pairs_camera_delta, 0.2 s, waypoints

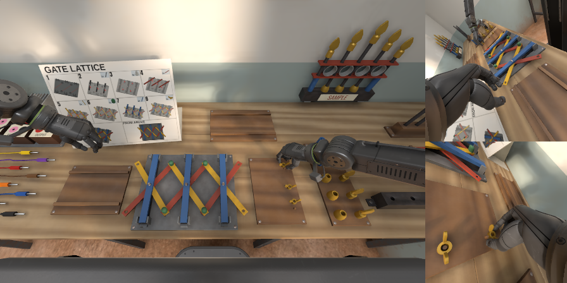R 256 80 647, 0 57 82, -70 -59 41, 13, tips 13 21 105, 12 56 105, 5 37 62, -8 34 55, -18 33 50. L -361 20 532, -1 57 82, -100 0 -1, 20, tips 13 -23 104, 20 -56 105, 6 -56 105, -8 -34 56, -18 -33 50. Base. Head 0 55. Camera 597, 0 -57 -82

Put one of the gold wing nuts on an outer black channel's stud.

R: position x=+0 y=+0 z=+0 grip=-1 thumb thumb_x=+0 thumb_y=+3 thumb_z=+0 index index_x=+0 index_y=-2 index_z=+0 middle middle_x=+0 middle_y=+0 middle_z=+0 ring ring_x=+0 ring_y=+0 ring_z=+0 little little_x=+0 little_y=+0 little_z=+0 | L: position x=+0 y=+0 z=+1 rotation rx=+0.0 ry=-0.3 rz=-0.5 index index_x=+0 index_y=+1 index_z=+0 middle middle_x=+0 middle_y=+0 middle_z=+0 ring ring_x=+0 ring_y=+0 ring_z=-1 little little_x=+0 little_y=+0 little_z=+0 | base forward=+0 left=+0 turn_left=+0.0 | head pan=+0.6 tilt=-0.4
